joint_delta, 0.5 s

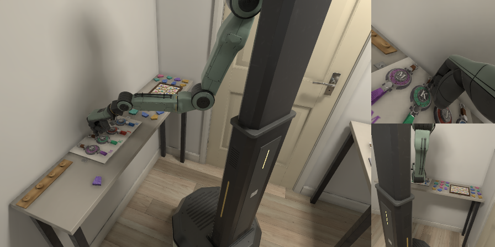R joints -55 11 80 -13 -43 18, 448 498 35, 15 15 -98, 72 67 21, 0, tips 27 53 96, 23 56 149, 8 52 90, -13 48 80. Torso joints 794. Base. Camera -522 680 787, 64 -48 -60, -58 -81 3

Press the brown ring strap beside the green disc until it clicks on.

R499502497501483497500t500500500i500503501m500500500r500500500 T499 B500500500
